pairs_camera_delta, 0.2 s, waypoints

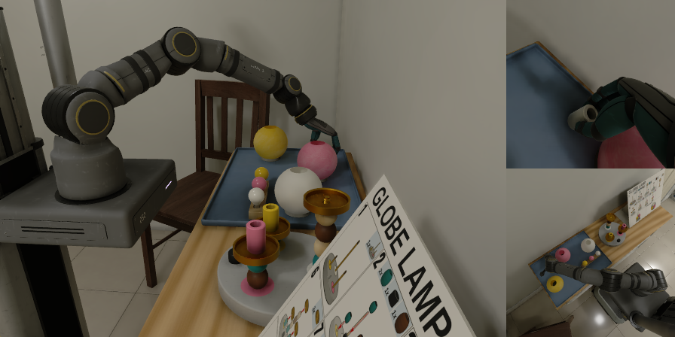R 203 -39 1066, 3 93 37, 98 5 -20, 20, tips 13 24 104, 18 57 105, 3 56 105. Base. Camera 410, -3 -93 -38

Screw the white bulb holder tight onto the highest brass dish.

position x=-2 y=-50 z=-25 rotation rx=+0.2 ry=+0.5 rz=+0.3 grip=-15 thumb thumb_x=+3 thumb_y=+23 thumb_z=-8 index index_x=-1 index_y=-15 index_z=-5 middle middle_x=+1 middle_y=-8 middle_z=-3 | base forward=+0 left=+0 turn_left=+0.0
